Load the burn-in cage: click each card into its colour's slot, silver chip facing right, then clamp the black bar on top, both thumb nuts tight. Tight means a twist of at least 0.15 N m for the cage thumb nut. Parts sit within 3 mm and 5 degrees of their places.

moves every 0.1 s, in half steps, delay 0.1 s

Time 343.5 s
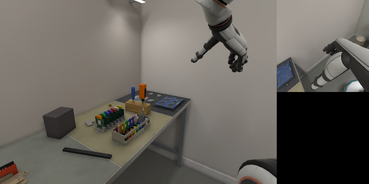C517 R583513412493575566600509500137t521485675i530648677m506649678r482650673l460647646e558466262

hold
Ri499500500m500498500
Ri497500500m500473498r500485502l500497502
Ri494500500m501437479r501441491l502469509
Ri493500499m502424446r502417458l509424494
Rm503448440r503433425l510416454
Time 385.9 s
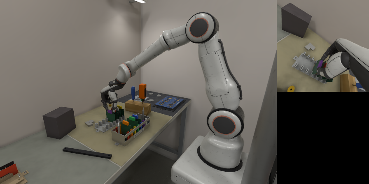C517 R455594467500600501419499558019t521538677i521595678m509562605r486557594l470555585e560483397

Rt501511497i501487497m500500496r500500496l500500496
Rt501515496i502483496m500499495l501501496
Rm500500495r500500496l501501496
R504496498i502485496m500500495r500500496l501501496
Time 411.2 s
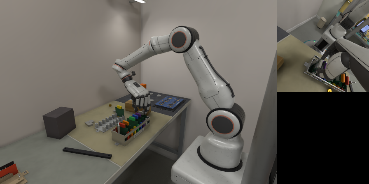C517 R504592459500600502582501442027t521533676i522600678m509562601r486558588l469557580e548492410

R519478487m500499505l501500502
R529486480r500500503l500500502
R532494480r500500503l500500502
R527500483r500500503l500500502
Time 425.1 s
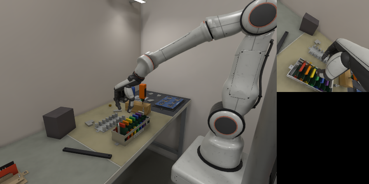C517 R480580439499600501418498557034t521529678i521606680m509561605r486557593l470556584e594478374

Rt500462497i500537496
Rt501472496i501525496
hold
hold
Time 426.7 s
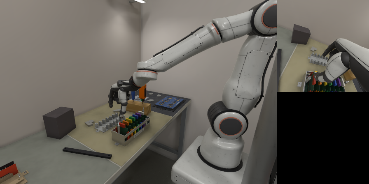C517 R469577427475596510444477580049t522519676i522617678m509562605r486557593l470556584e598479377

R469494469494524508500t500508486i501488482
R471496469491524505500t500503492i502489482
R471496469489524504500t502506490i502490489
R471498469489522504500t502510492i501497496
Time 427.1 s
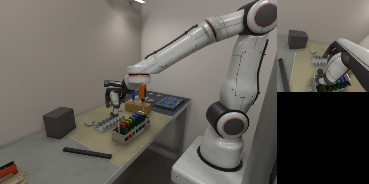C517 R462576420470595510462478590031t522529662i523600658m509562605r486557593l470556584e590478379

R469502469490522502500t501505494i500497499
R469502469490522502500
R471508469489522501500i500498500
R473514470490522500500t500501500
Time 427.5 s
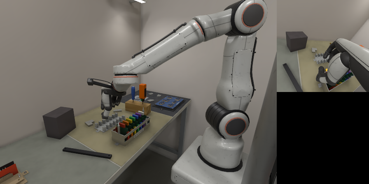C517 R455576413470595508479485596023t524535654i524596656m509562605r486557593l470556584e579478379

R475522474493520496500t500502500
R478526477492516494500t500504499i500497499m500500499r500500499l501500499
R480532481494514492500t500501500i500499500m500500501r500500501l501500500
R481534482495514491500t500501500
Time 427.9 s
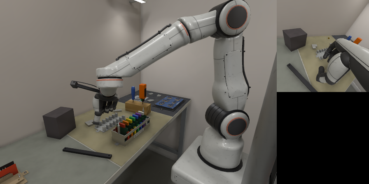C517 R450582407474596507493491599019t524538654i524594656m509562605r486557593l470556584e565480377

R483536483495512491500t500500501i500501501l500500501
R484536484495512491500i500501500
R483536486495512491500
R483536486495512491500
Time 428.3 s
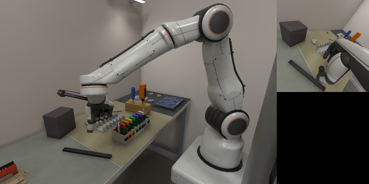C517 R446590403482598506503494600020t524538655i524595656m509561606r486557594l470556585e552484375

R484536484495512491500
R484536484493512489500
R484536484493512489500
R484538484495512491500
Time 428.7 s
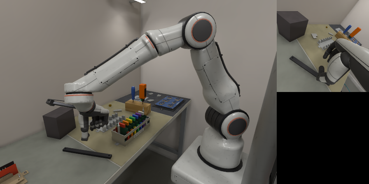C517 R442598399491600503512498599020t524538655i524595656m509562606r486557594l470556585e540491374

R484538484496510492500
R486538489496510492500
R491534492497508495500
R495532496498504496500
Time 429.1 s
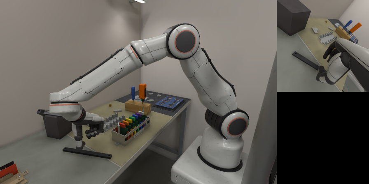C517 R439607396498600501520500598020t524538655i524595656m509562606r486557594l470556585e530498372

R500520497
hold
R503496500499500502500
hold
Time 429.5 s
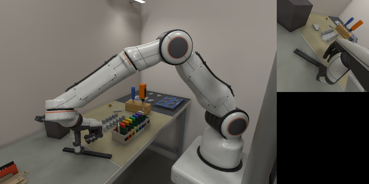C517 R438611395499600500521500598020t524538655i524595656m509562606r486557594l470556585e528499372

R503500503t501503500i500498500
R502516501t500503499i500498499m500500499r500500499l500500499
R501532498t500501500i500499500l500499500
R501538498t500502499i500498499l500500499
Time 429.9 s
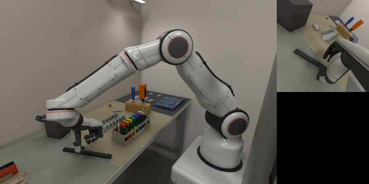C517 R438614396499600500521500598017t524540654i524594656m509561605r486557594l470556584e527500372

R503534500502500501500t501506498i501494498m500500496r500500496l500501497
R502526501t500500501i500499500m500500501r499500500l501500500
R502520501t500501500i500499500m500500501l501500501
R503510500t500497501i500502501m500501502
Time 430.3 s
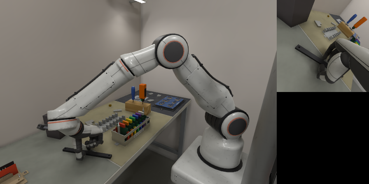C517 R438621395499600501521500598013t524543654i525591655m509561604r486557592l470556583e524503371

R503502500i500501501r500500501l500500501
hold
Rt500502501i500500502
Rt500505500i500497501
Rt500505500i500496501
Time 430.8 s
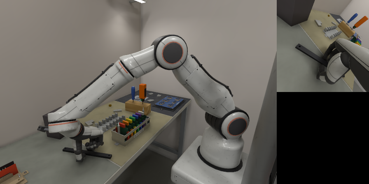C517 R438621395499600501522499598013t524542655i525591656m509562605r486557594l470555585e524503371

Ri500496501
Rt500502500i500496500
Rt500502500i501495500
Rt500502500
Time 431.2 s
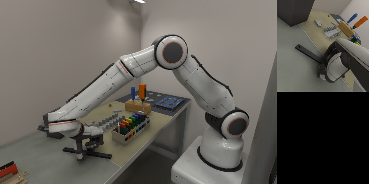C517 R438621396499600501522499598007t524547654i525588656m509562605r486557594l470555585e524503371

Rt500503500i500496501
Ri500501501
Rt500500499i500499499l500500499
Rt501504497i501494497m500500497r500501497l501500497
Rt501508496i501489496m500499495r500500496l501501496
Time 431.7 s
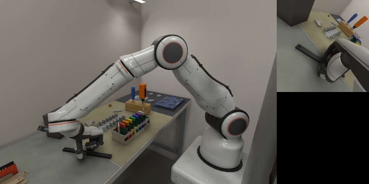C517 R438622396499600501522499598005t524549654i525587656m509562605r486557594l469555584e524503371

Rt501509496i502490496r500500496l501501496
Rt501510496i502490496m500500495r500500496l501501496
Rm500500495r500500496l501501497
Rm500500496r500501496l500501497
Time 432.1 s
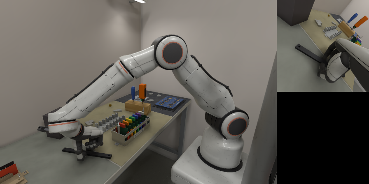C517 R438622395499600501522500598003t525549653i526585655m509562598r486557588l470557579e524503371

Rm500500496r500501496l500501497
R503498500m500500496r500501496l500501497
R503488500m500500496r500501496l500501497
R503474500i501490496m500501497r500501497l500501497
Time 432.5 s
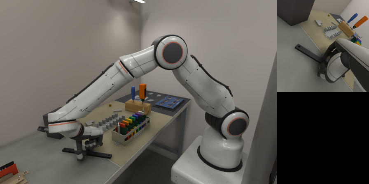C517 R438622395499600501521500598003t525549654i526584655m509562593r486558583l469558575e525503371

R502458501
R502448501499500504500m500502498r499502498
R504428501501500514500
R508410499503500521500
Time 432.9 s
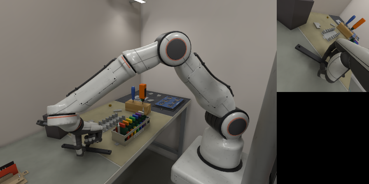C517 R438612395496600500521500598004t525549654i525584656m509564590r486560580l469559573e531497372

R508400499504500524500
R512396502502498525500
R521400512505492525500
R535406524509484520500
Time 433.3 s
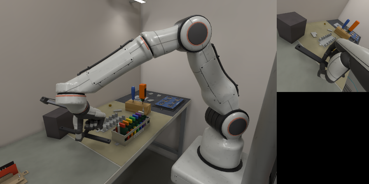C517 R439591396478597503520502598004t525549654i525584656m509564589r485560580l469559572e549486374

R552432540514472511500
R568458556517462504500
R579482568518456497500
R581494569519456495500
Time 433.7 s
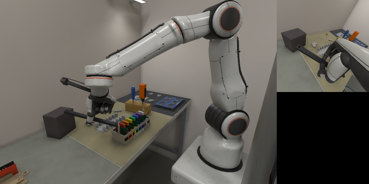C517 R451578406469595506496492600004t525549654i525584656m509564589r485560580l469559572e574478378

R582500570521456494500
R582502567520454491500
R582506567517454488500
R578508566513456487500
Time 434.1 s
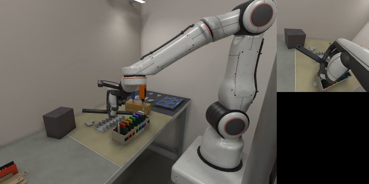C517 R468578421472596509461480590004t525549654i525584656m509564589r485560580l469559572e598479377

R559508551507466485500
R539506535501478486500
R527504527500484487500
R525504526499484489500
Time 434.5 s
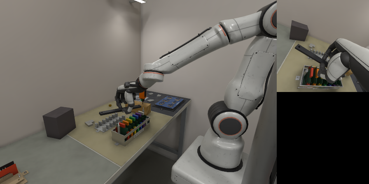C517 R480580430480598507438482577004t524549654i525584656m509564589r485560580l469559572e605480372

R525504526499484489500
R527506527499484489500
R525506526499484486500
R525506526497484485500
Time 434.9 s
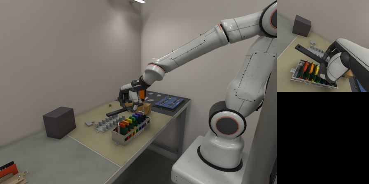C517 R486582436488599504428489569004t524549654i525584656m509564589r485560580l469559572e603480369

R524508525496482486500
R523510522497484487500
R517518517499488492500
R511526509499492494500
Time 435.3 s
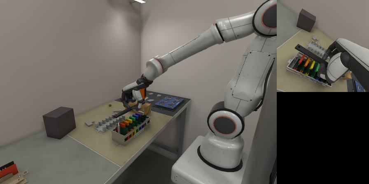C517 R491584441498600501420498560004t524549654i525584656m509564589r485560580l469559572e599479370

R505518504
hold
hold
R501508498498502499500
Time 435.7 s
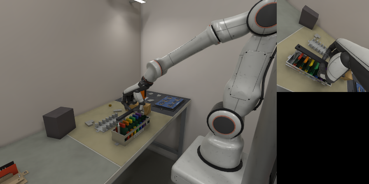C517 R492587442500600501419499558004t524549654i525584656m509564589r485560580l469559572e597479371

R500518500497502500500
R500524500
R502522501
R501522498
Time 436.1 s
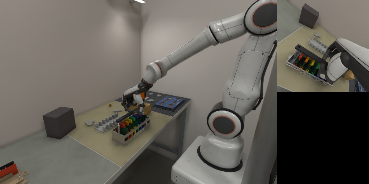C517 R492591441500600499419500559004t524549654i525584656m509564589r485560580l469559572e595478372

R500520500
R502512501
R502504501
hold
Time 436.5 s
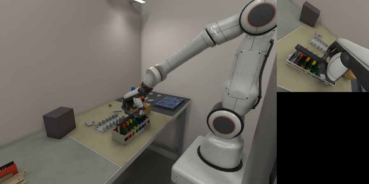C517 R492595442499600500419500559004t525549654i525584656m509564589r485560580l469559572e593478373

hold
R503502500t501505498i501495498
R501506498t499500500i500499500
Rt500499500i500501500
